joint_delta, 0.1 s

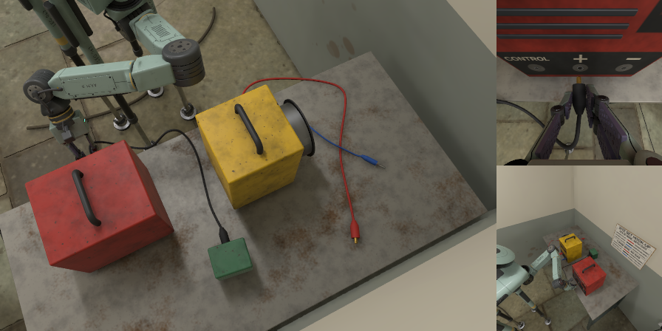R joints 8 112 78 127 97 99 -111, 435 -406 66, 51 -23 -83, -41 -91 0, 22. Torso joints 566. Base. Camera 1046 -412 1082, -23 26 -94, 77 63 -1

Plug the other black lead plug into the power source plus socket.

R496499501502508496506478 B500500500
